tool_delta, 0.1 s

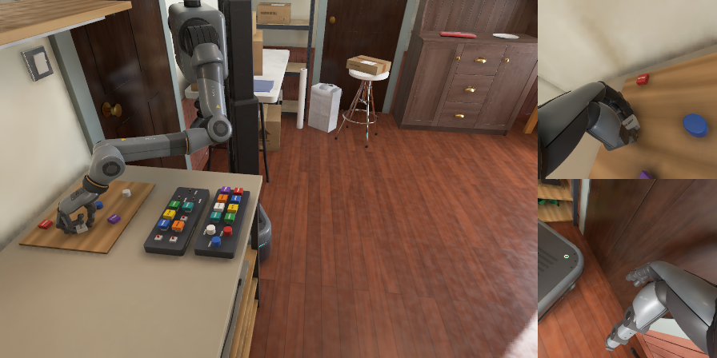R -395 900 1676, 23 97 8, -90 25 -35, 96, tips 17 -13 122, 29 106 123, 6 107 125, -18 107 121. L -538 642 669, -8 100 -5, 86 9 51, 24, tips 17 -28 123, 26 -69 124, 6 -68 124, -13 -40 65. Base. Camera 1468, 0 58 82, 100 -1 0

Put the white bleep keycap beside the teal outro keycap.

R500500500 L500500496500500500484t501489497i500505500m500505499r500500497 B500500500
